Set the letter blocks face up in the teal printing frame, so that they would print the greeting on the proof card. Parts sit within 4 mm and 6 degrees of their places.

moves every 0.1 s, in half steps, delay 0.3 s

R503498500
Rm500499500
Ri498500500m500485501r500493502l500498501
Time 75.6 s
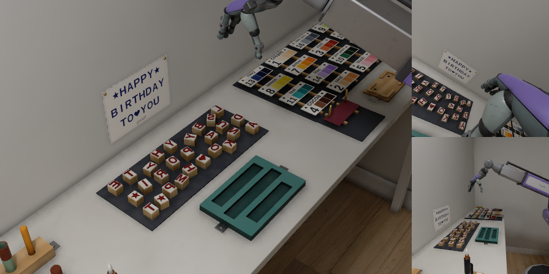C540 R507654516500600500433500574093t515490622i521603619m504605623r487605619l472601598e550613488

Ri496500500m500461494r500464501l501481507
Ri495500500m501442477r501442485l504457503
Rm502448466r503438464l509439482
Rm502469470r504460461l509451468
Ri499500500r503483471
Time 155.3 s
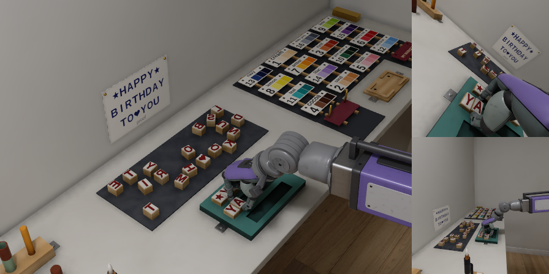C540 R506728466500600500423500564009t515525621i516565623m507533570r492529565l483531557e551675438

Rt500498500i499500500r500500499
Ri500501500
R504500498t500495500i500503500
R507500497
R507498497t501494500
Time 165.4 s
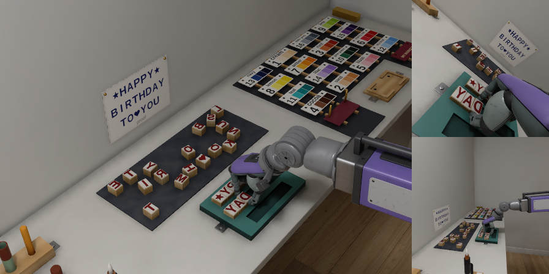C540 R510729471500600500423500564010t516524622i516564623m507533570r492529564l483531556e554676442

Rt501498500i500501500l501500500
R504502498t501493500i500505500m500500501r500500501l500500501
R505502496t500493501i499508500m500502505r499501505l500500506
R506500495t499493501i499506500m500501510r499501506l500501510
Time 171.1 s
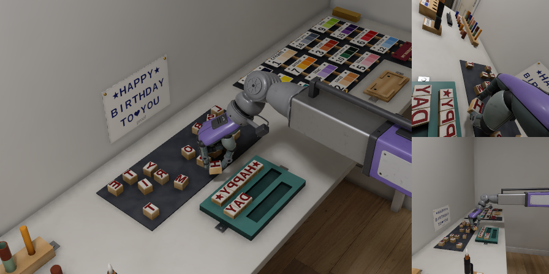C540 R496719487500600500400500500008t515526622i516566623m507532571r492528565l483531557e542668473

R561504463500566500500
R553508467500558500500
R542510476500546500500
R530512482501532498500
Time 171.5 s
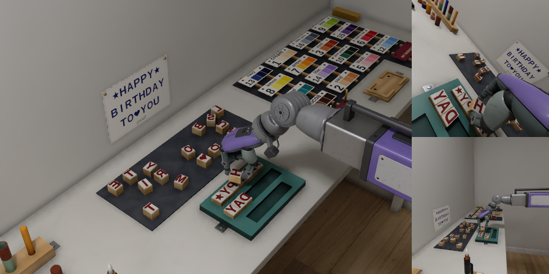C540 R508719479499600500410500544008t515526622i516566623m507532571r492528565l484531557e554669454

R517508490501518498500
R508504496
hold
hold
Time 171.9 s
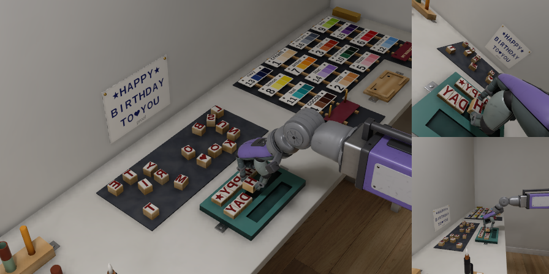C540 R514722476500600500423499563008t515526622i516566623m507532571r492528565l484531557e558670445

hold
R500510500
R500520500
R502524501
R502520501
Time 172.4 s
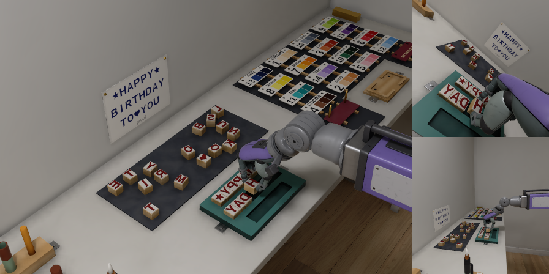C540 R514722476500600500423500564008t515526622i516566623m507532571r492528565l484531557e558671445

R500516500
R500514497
R501508498
Rt502513497i501489498m500501499r500501498
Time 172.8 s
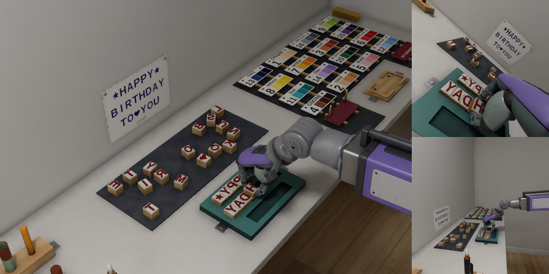C540 R514727476500600500423500564008t515526622i516566623m507532571r492528565l484531557e558674445

hold
hold
R501502498t501507498i501495499r500500499
R501506498t499500500i501500500m500499501r500499500
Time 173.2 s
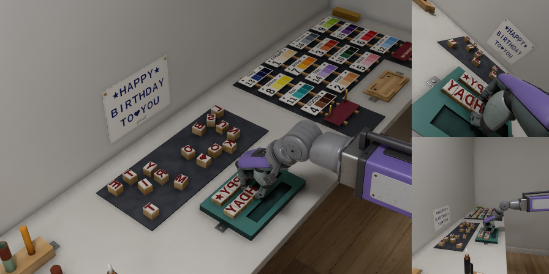C540 R514728476500600500423500564008t516526622i515566623m507533570r492529565l484531556e557675445

R501506498i500501500
Rt500499500
Ri499500500
Rt500498500i500501500
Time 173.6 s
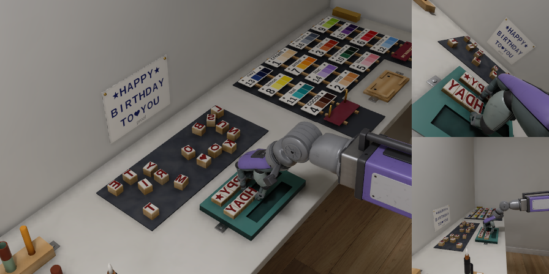C540 R514729475500600500423500564009t515525622i516567623m507532571r493528565l484531557e557676445

R503502500t500494500i500505500r500500501l500500501
R504502498t500493500i500507500m500502505r499500503l499500506
R505500496t500492501m500501506r499502507l500499507
R505496496t500493501i500502500m500500508r499502507l499501509
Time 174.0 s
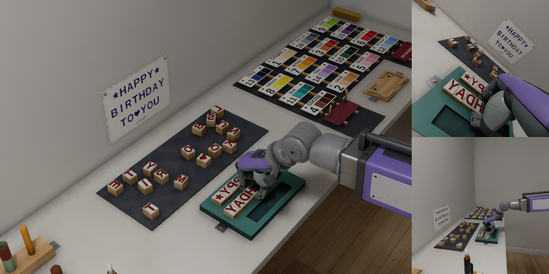C540 R514729475500600500423500564011t515525621i515569623m507532571r493528565l484531557e557676445

R504486498t500494501m499502509r500501505l500501505
R501474498t500499500r500501503l500501504
R487464498t500504500r500501503
R469460495t500505500m500501503l500501502
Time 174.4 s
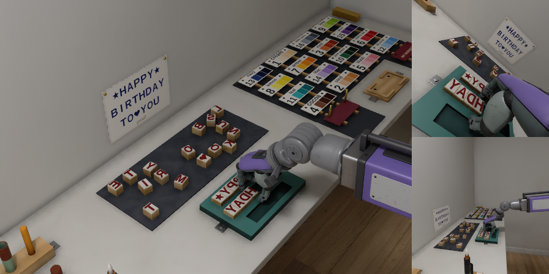C540 R514728475500600500423500564021t515517622i515574623m507533580r492530574l482531565e558675444

R437468489m500501503r499501502l500501502
R411482483m500501503r499501502l500501502
R390492477l500501502
R383496477499502502500m500501501l500501502
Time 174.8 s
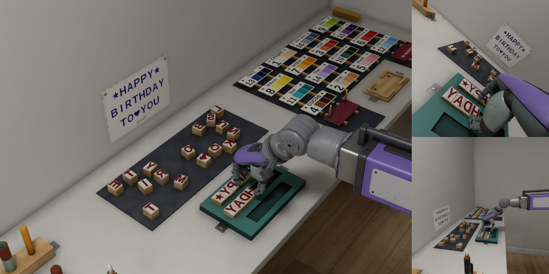C540 R509722474500600500423500564018t515521622i515574623m506535585r492531577l482532568e553670444

R383498477
R383500477l500500502
R385500478
R388500478
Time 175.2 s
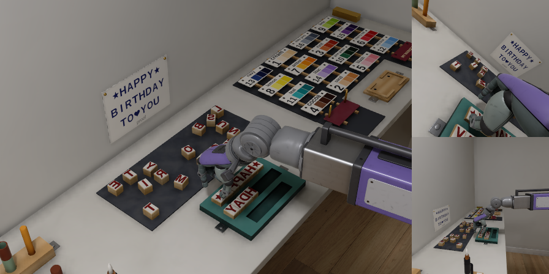C540 R487721469500600500424500565018t515522622i515574623m506536587r491531578l482532569e532670442

R400504482
R417508482
R444510489
R466510493
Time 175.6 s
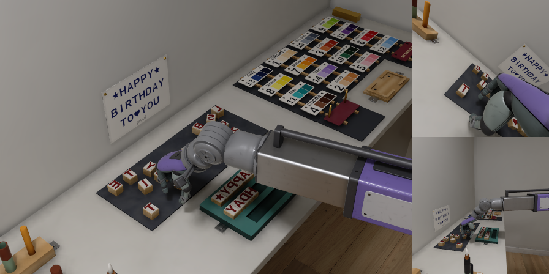C540 R465721465500600500424500565018t515522622i515574623m506536587r491532579l482532570e511670440

R487506498
hold
hold
hold
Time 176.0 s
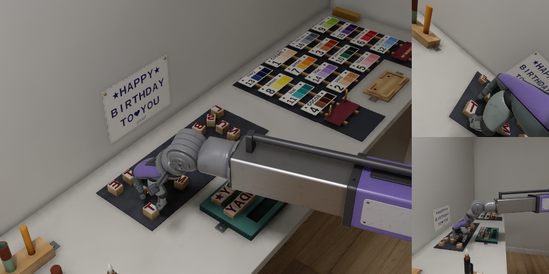C540 R456724464500600500424500565018t515522622i515573623m506536587r491532579l482532570e503672439

hold
R504510501
R504524501500498500500
R504530501
R503526500
R503514500
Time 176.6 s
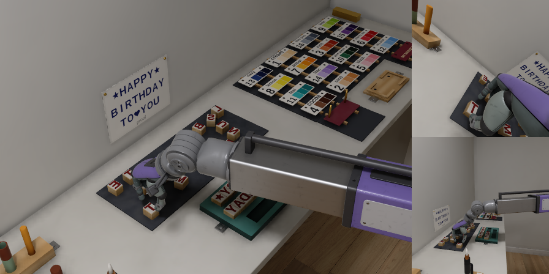C540 R456725464500600500424500565018t515522622i515573623m506536587r491532579l482532570e503674439

hold
hold
hold
hold
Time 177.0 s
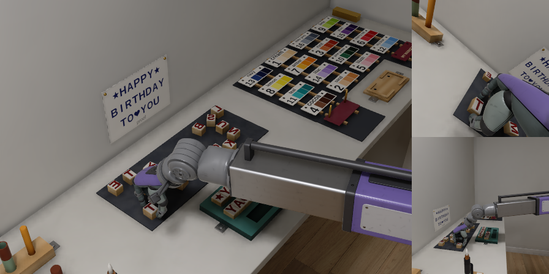C540 R456730464500600500423500564018t515522622i515573623m506536587r491532579l482532570e504677439

Rt500504500i500497500
Rt500505500i500495500
Rt500505500i500495500
Rt500505500i500494500
Rt500504500i500494499
Rt500503499m500500499r500500499
Rt501508497i501491498m500499497r501499496l501500498
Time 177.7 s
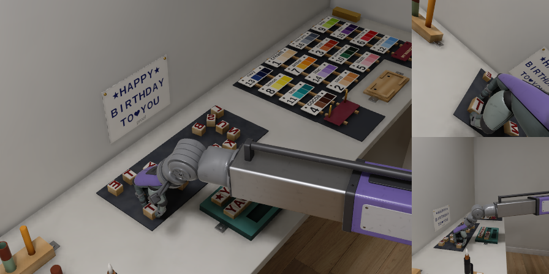C540 R456730464500600500423500564012t515526622i515569623m506536587r491532579l482532570e504677439

Rt501513496i502487498m500498496l502499496
R502494501t501513496m500498496r500499496
R502486501m500498496r500499496l502499496
R503472500m500498496r500499496l501499496
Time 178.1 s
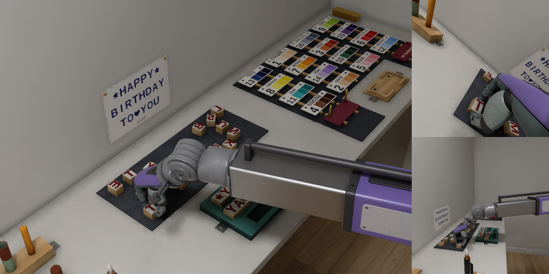C540 R456730464500600500423500564010t515526622i515567623m506536585r491531577l482532569e504677439

R504456501i501489498m500499496r500499496l501499496
R524450505m500499496r500499496l501499496
R554454514m501499496r500499496l501500497
R587466523m501499496r500499496l500500497
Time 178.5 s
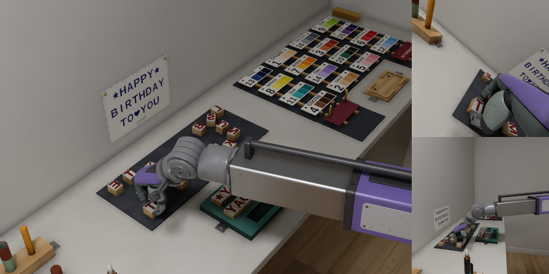C540 R456727464500600500423500564009t515526622i516566623m506533580r492530573l484530564e504674439

R607482530m500499496r500499496
R614494531m500499496r500499496l500501498
R614498531m500500496r500500496
R617498530
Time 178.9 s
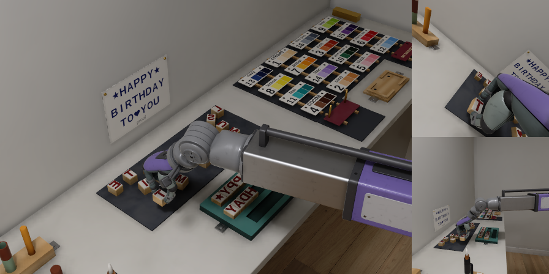C540 R467719467500600500423500564008t515526622i515566623m507532576r492529569l484530559e517668442

R617498530
R617498530m500500498r500500497l500500499
R614500531
R607502530
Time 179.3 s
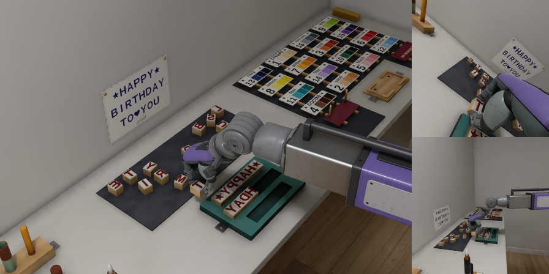C540 R489719472499600500423499564008t515526622i515566623m507532572r492529566l483531557e537668445

R593508525
R572510520
R546512511
R525510506
